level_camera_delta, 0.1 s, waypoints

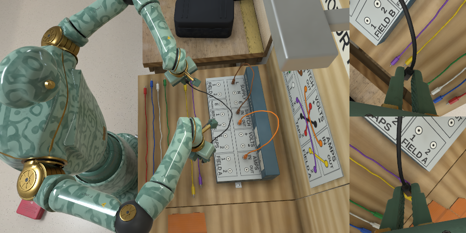R 24 946 237, 21 97 -15, 81 -26 -53, 12. L -31 929 547, 15 97 19, -84 22 -49, 12. Base. Camera 1109, -7 92 39, 100 8 0

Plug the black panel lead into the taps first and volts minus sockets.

R559505530537527475488 L538490437465479476488
